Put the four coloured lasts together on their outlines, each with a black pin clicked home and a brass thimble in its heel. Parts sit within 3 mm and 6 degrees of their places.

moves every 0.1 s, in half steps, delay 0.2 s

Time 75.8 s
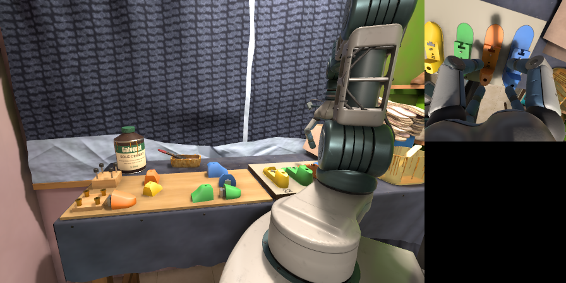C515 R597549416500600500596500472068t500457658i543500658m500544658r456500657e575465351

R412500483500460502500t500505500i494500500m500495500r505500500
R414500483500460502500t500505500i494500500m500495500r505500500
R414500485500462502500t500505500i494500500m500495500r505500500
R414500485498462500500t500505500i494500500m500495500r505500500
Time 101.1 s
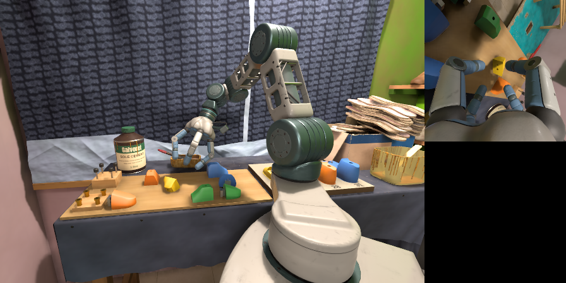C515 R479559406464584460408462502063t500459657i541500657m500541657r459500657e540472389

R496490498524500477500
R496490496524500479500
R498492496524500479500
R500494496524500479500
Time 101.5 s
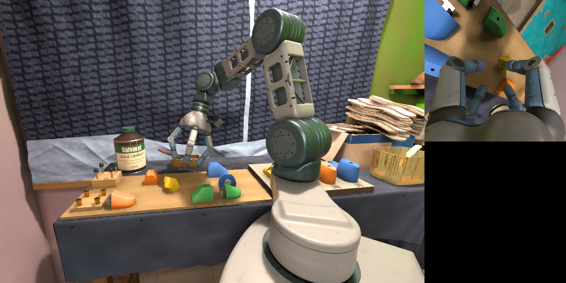C515 R479557406480595477403478496063t500459657i541500657m500541657r459500657e540468379

R498494498524500479500
R498496498522500480500
R498498498520500482500
R498498498517500486500
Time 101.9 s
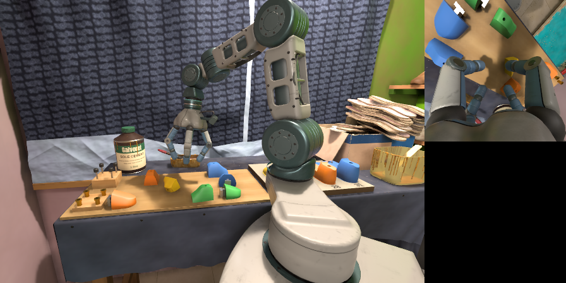C515 R479556406494600492400493493063t500459657i541500657m500541657r459500657e538466372

R500498498511500491500
R500500498506500495500
hold
R500500500502500498500
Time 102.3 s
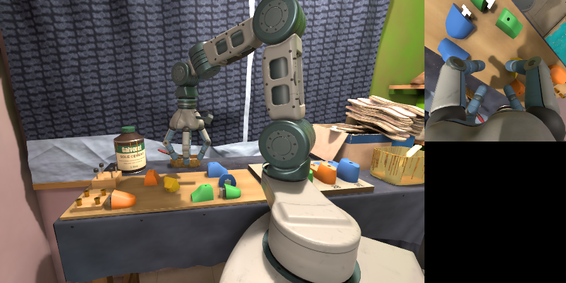C515 R479556406499600499400499493063t500459657i541500657m500541657r459500657e537466370

hold
hold
R494502497504500498500t500502500i498500500m500498500r502500500
R487506489507498493500i497500500m500497500r503500500
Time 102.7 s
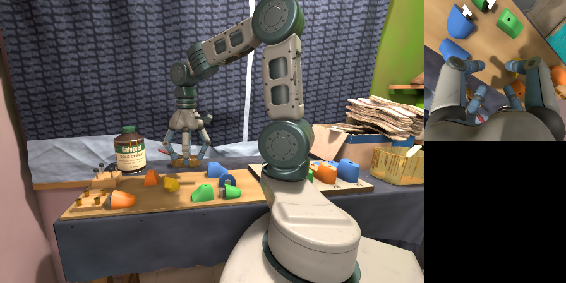C515 R479556406500600500400500493063t500459657i541500657m500541657r459500657e536466370

R477512476513496487500t500506499i490500498m500491498r509500498
R470516467518494480500t500502500i497500500m500498500r502500500
R464518462522494476500t500507498i490500497m500491497r509500497
R460520460521494474500t500499501i503500501m500502501r498500501
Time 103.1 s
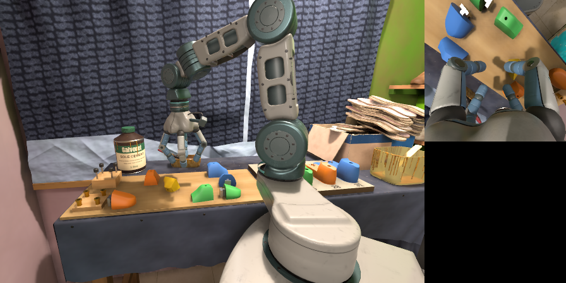C515 R475558402508599508401509491053t500463657i535500657m500535656r464500656e530466369

R460520460523494473500
R460520460523494473500m500505502
R462520462521494474500
R466520465520494476500
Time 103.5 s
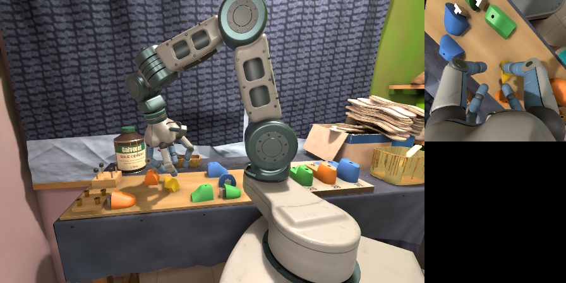C515 R467562395526593524405529490055t500463658i537500657m500536657r463500657e510469364

R475516472516496482500
R484508482511498489500
R495504492
hold
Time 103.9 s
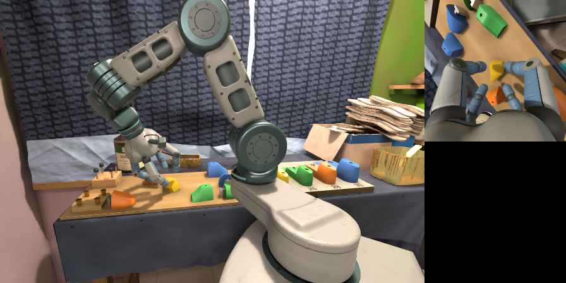C515 R462565389537586535410543491056t500462658i538500657m500538657r463500657e494473357

R500500500
hold
hold
R505510506502498498500
